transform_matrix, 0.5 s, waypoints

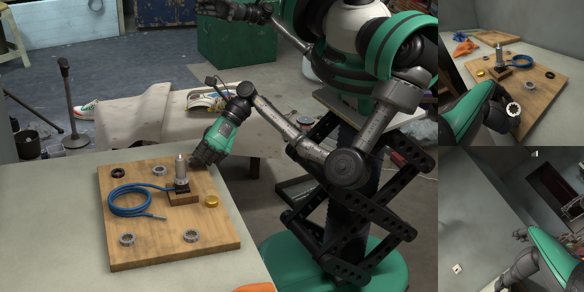R 267 -433 1093, 77 63 0, 59 -72 36, 96, tips 15 -12 123, 21 106 124, 4 106 125, -13 107 122, -28 104 102. L 502 -25 838, 50 -32 -80, -54 -84 0, 19, tips 15 -23 124, 15 -69 125, 7 -44 73, -10 -40 66, -21 -39 59. Base. Camera 920 1068 1583, -35 -78 -52, -91 41 0
right matrix: -0.223 0.594 0.773 0.267 0.276 -0.722 0.634 -0.433 0.935 0.355 -0.003 1.093; gripper: 0.096; thumb: 0.015 -0.012 0.123; index: 0.021 0.106 0.124; middle: 0.004 0.106 0.125; ring: -0.013 0.107 0.122; little: -0.028 0.104 0.102
left matrix: 0.678 -0.540 0.498 0.502 -0.433 -0.841 -0.323 -0.025 0.594 0.004 -0.805 0.838; gripper: 0.019; thumb: 0.015 -0.023 0.124; index: 0.015 -0.069 0.125; middle: 0.007 -0.044 0.073; ring: -0.010 -0.040 0.066; little: -0.021 -0.039 0.059
base: 0.000 0.000 0.000

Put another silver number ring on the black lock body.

left matrix: 0.570 -0.709 0.416 0.504 -0.569 -0.706 -0.423 -0.023 0.593 0.005 -0.805 0.905; gripper: 0.003; thumb: 0.015 -0.029 0.123; index: 0.015 -0.063 0.124; middle: 0.007 -0.044 0.068; ring: -0.010 -0.040 0.060; little: -0.020 -0.040 0.055
